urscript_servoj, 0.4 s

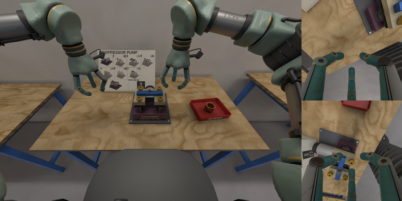R joints 112 26 -89 95 -112 122 41, 483 -101 260, 1 0 -100, -98 21 -1, 49, tips 0 -33 146, 28 16 146, -28 17 147. L joints 123 46 -106 105 -104 114 -71, 456 246 250, 0 0 -100, 0 -100 0, 44, tips 0 30 147, 26 -15 147, -26 -15 147. Torso joints 292. Base. Head 0 45. Camera 108 1 530, 70 0 -71, 0 -100 0
servoj([1.9553, 0.4542, -1.5540, 1.6514, -1.9501, 2.1245, 0.7093]) # right
rq_move(167) # right
set_thumb([0.000, -0.033, 0.146]) # right
set_index([0.028, 0.016, 0.146]) # right
set_middle([-0.028, 0.017, 0.147]) # right
servoj([2.1533, 0.8055, -1.8416, 1.8329, -1.8115, 1.9873, -1.2400]) # left
rq_move(175) # left
set_thumb([0.000, 0.030, 0.147]) # left
set_index([0.026, -0.015, 0.147]) # left
set_middle([-0.026, -0.015, 0.147]) # left
set_torso([0.292])
set_base([0.000, 0.000, 0.0000])
set_head([0.0011, 0.7871])

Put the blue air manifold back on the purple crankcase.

servoj([2.0306, 0.7531, -1.6115, 1.7787, -1.9691, 2.2089, 0.7660]) # right
rq_move(166) # right
set_middle([-0.028, 0.017, 0.146]) # right
servoj([2.1532, 0.8065, -1.8426, 1.8321, -1.8121, 1.9874, -1.2417]) # left
set_base([0.000, 0.000, -0.0004])
set_head([0.0032, 0.7850])
